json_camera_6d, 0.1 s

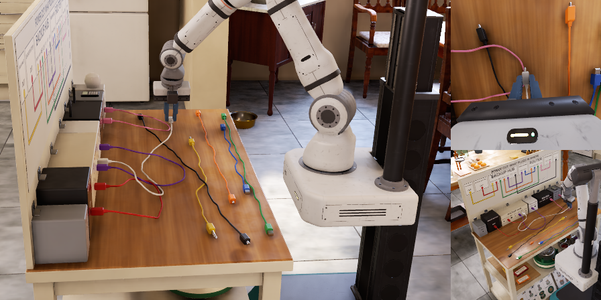R -174 -106 2043, -8 80 60, 99 -2 16, 14. Base. Camera 1471, 3 -93 -37
{"arm": {"position": [-0.174, -0.106, 2.043], "rotation": [-0.143, -0.602, 0.786, 0.986, -0.022, 0.163], "gripper": 0.014}, "base": [0.000, 0.000, 0.000]}

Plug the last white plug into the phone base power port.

{"arm": {"position": [-0.190, -0.116, 2.040], "rotation": [-0.307, -0.591, 0.746, 0.944, -0.087, 0.319], "gripper": 0.000}, "base": [0.000, 0.000, 0.000]}
